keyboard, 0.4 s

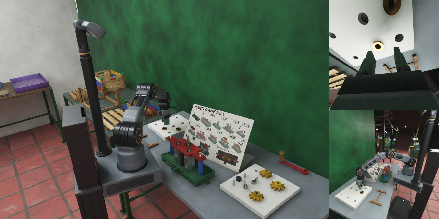R -54 819 1659, 0 100 -2, 31 -2 -95, 47. Base. Camera 918, -3 40 92, 100 7 0

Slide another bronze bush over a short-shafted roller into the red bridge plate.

> a5 f11 w15 e1
